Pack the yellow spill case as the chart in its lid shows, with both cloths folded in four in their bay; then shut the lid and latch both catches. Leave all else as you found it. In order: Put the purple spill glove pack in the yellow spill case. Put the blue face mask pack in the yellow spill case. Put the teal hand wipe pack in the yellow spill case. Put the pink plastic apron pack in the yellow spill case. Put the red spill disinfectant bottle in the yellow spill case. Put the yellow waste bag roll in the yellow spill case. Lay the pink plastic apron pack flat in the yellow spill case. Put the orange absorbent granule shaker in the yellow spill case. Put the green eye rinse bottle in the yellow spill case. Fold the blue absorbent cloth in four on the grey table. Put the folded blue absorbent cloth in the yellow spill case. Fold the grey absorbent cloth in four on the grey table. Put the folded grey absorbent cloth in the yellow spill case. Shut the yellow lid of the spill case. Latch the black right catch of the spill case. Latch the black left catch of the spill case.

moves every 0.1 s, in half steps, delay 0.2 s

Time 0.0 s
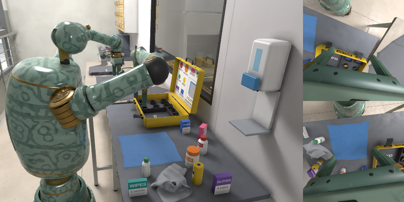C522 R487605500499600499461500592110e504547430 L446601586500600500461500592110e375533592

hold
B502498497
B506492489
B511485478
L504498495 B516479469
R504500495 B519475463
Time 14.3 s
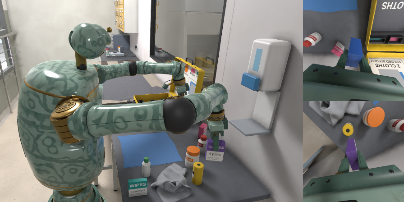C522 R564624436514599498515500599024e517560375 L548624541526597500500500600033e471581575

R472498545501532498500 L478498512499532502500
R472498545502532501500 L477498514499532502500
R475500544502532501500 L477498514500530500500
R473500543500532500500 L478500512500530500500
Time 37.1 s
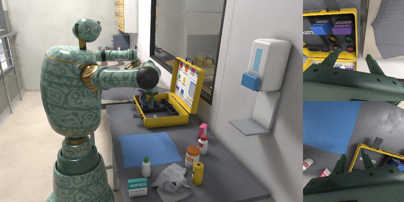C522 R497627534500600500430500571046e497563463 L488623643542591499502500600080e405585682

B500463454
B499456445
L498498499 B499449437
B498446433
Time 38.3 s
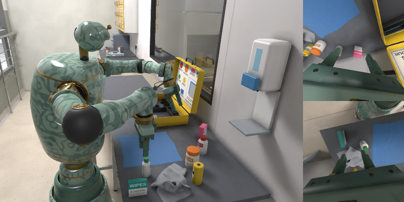C522 R494627426500600500473500596046e461563366 L539624524536591479550500587080e483585603

B500490487
R498498504
hold
hold
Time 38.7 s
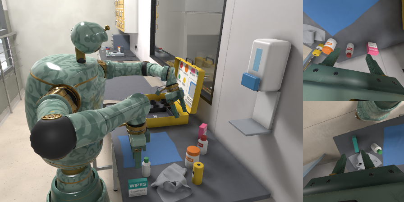C522 R489627413500600501479500598046e450563352 L541623508535591477555500583080e492585587

hold
hold
hold
hold
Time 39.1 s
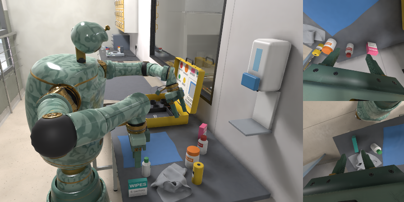C522 R489627413500600500479500598046e451563352 L541623509535591477555500583080e492585587

hold
R500502500 L505502504
R500504500 L513504510
R499508502 L525510519
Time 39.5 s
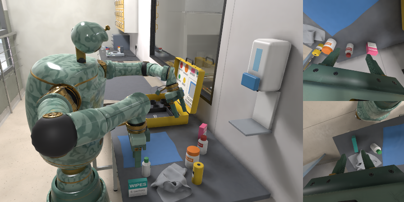C522 R489627413500600500479500598046e451563353 L541624509535591477555500583080e492585587

R499512502 L537516526
R502518501 L551522534
R504522502500498500500 L559524540
R503524503 L562526543500498500500
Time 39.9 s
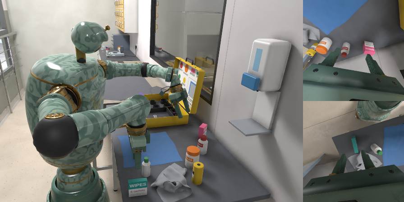C522 R490629414500600500479500598046e451564353 L547626514535591477555500583080e491587588

R501522503 L560524543
R502520501 L552522537
R502516501 L544516529
R500510500 L530510521501498498500
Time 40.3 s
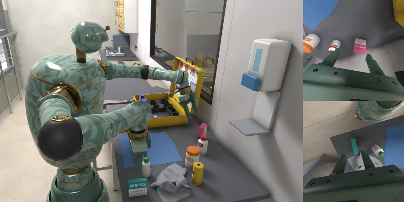C522 R490634414500600500478500598046e453565353 L561632523534591477555501584080e491590587

L519506512
R497502501 L508502506
hold
R500500500
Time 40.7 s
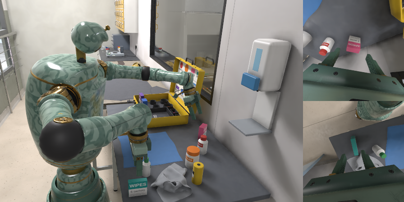C522 R490636414500600500478500598046e454566353 L567634527535591477554500584080e492592585

R500498500
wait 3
L499498497
hold
hold
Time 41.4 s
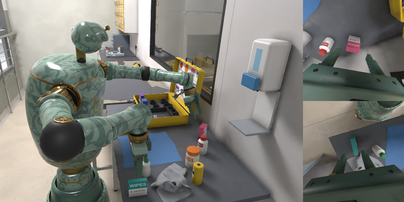C522 R491637414500600500478500598046e454566353 L567634527535591477554500584080e492592585

hold
R497514501 L508512497
R497530503 L517526490500498500500
R498544506499502502500 L525540482501496498500
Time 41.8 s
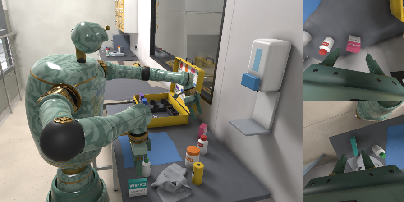C522 R491637414500600500478500598046e454566353 L567634527535591477554500584080e492592585

R498552506 L528548479
R497552503 L524550484500498500500
R497546501 L520544489
R500538500 L515538491
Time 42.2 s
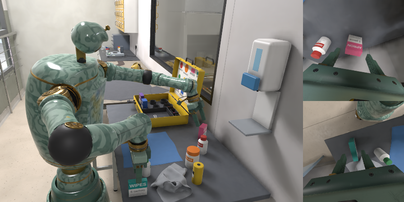C522 R490647415499600499479500598046e457570355 L573644523536591478552500585080e495596579

R500530500 L511530494
R498520499 L506522496501500498500
R497512501 L503512497
L501504498
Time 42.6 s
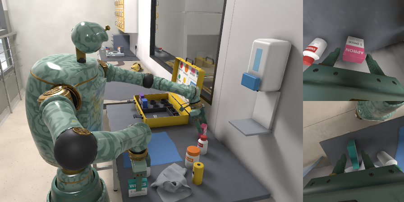C522 R490655415499600500479500598046e459574355 L576652521536591478552500585080e496600573

hold
hold
R500498500500500500495 L500498500500500500495
hold
R498500499500500500495
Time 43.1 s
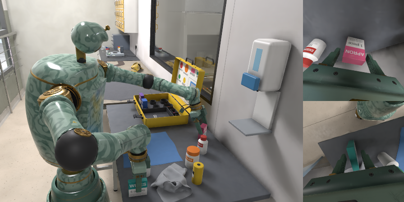C522 R490656415499600500479500598046e460574355 L577653521536591478552500585080e496601572

R498500499
R498498499500500500495
R500498500 L498498499500500500495
R500500500501500498495
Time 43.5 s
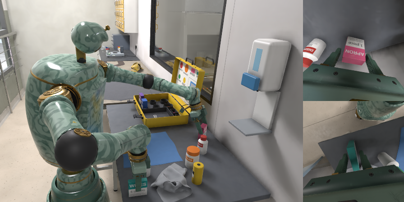C522 R490656415499600500479500598035e460574355 L577653521536591478552500585075e496600572

L499500502500500500495
R498498499500500500495
L500498500500500500495
R499498502500500500495 L498498499
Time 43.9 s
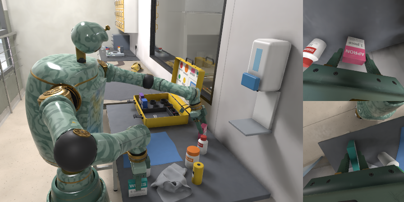C522 R490656415500600500479500598025e459575355 L577653521536591478552500585065e496600572

R499500502 L498498499500500500495
R500500500500500500495
L500500500500500500495
hold
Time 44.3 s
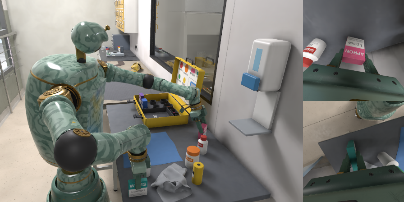C522 R490656415500600500479500598018e459574355 L577653521536591478552500585056e496600572

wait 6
R500502500
hold
hold
R498494499 L500498500
R498486499 L500496500
R500470500 L497494501
R499454502 L497490501
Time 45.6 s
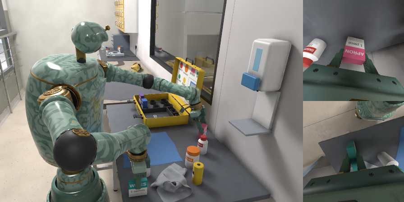C522 R490656415500600500479500598018e459574355 L577653521536591478552500585056e496600572

R497442501 L498486499
R498436499 L496484498
R500432500e488466497 L496480498
R500432500 L496478498
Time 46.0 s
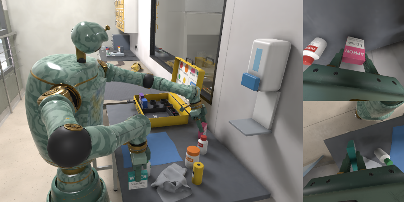C522 R490647415500600500479500598018e457571354 L577651521536591478552500585056e496600573

R499434502 L496476500
R499436502500502500500 L496474500
R505450504500508500500 L496472500
R514464508499516502500 L494470498
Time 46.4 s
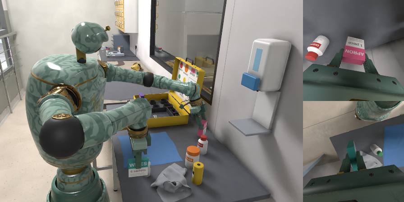C522 R490631415500600500479500598018e454564354 L576646521536591478552500585056e496598574

R522482514500524500500 L496470498
R527496518500530500500 L496470498
R528502521500532500500 L494470498
R528500521501534498500 L494472500
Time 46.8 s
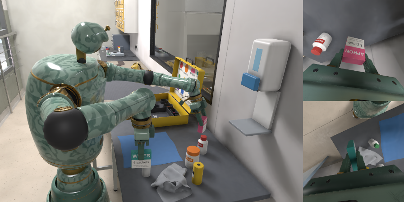C522 R494624417500600500493500600018e456561355 L575640521536591478552500586056e497595575

R529500519501534498500 L496472500
R529500519503534499500 L496470498
R529502519502532501500 L494470498
R529502519500532500500 L491472501500498500500
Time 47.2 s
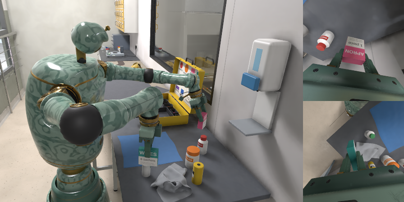C522 R500625422500600500519500598018e463560360 L574634520536591478552500585056e497592576

R529502519501532498500 L486478503
R528500521501534498500 L480482502500496500500
R528500521500534500500 L473486502500492500500e491486520
R529500519500532500500 L468490504500490500500
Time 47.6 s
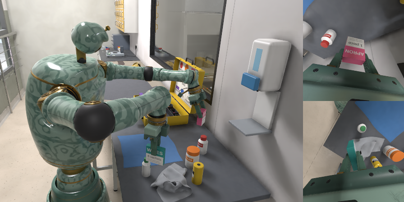C522 R507625426499600500543500590018e469560364 L572629520537591479551500586056e497590577

R529500519501532498500 L465492505499492502500
R529502519501534498500 L464494504499492502500
R529500519501534498500 L462494503500490500500
R529500519501532498500 L463494506500490500500
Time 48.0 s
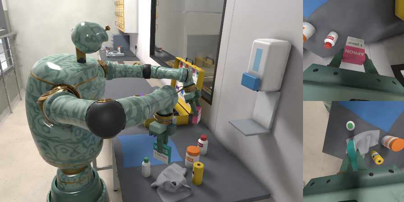C522 R513626430499600500564500577018e474561369 L565627521538591481545500589056e494588582

R529500519500532500500 L463494506499490502500
R529500519500532500500 L462492503499490502500
R527502518501532498500 L462492503500490500500
R526502520501534498500 L462494503500490500500
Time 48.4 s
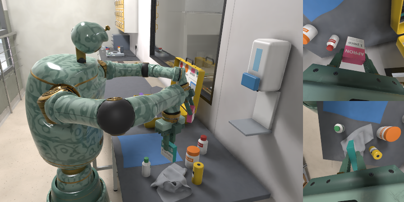C522 R520626435499600500581501558018e479562374 L557626522539591484538500593056e492586587

R528500521500534500500 L461494505500490500500
R529500519500532500500 L463494506500490500500
R529500519501532498500 L464494504499490502500
R529500519501532498500 L464494502499490502500
